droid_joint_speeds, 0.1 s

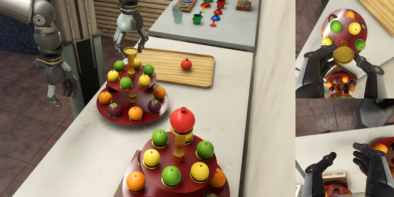R joints 99 55 -123 120 -65 -8 29, 419 -286 984, -1 0 -100, -54 84 1, 44, tips 0 -31 145, 23 29 146, 0 30 146, -23 29 146. L joints 111 9 -114 112 -63 11 84, 426 -2 1086, 1 -1 -100, 31 95 -1, 49, tips 0 31 145, 23 -29 146, 0 -36 147, -23 -27 146. Torso joints 886. Base. Camera 1198 -473 1585, -63 45 -63, 58 82 0

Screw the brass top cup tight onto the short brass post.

[-0.01, 0.00, 0.00, 0.00, 0.01, -0.01, 0.00, 0.65, 0.000, 0.000, 0.000, 0.000, 0.000, 0.000, 0.000, 0.000, 0.000, 0.000, 0.000, 0.000, 0.18, -0.08, -0.20, 0.03, 0.27, 0.09, -2.03, 0.73, 0.000, 0.000, 0.000, 0.000, 0.000, 0.000, 0.000, 0.000, 0.000, 0.000, 0.000, 0.000, 0.005, 0.000, 0.000, 0.00]
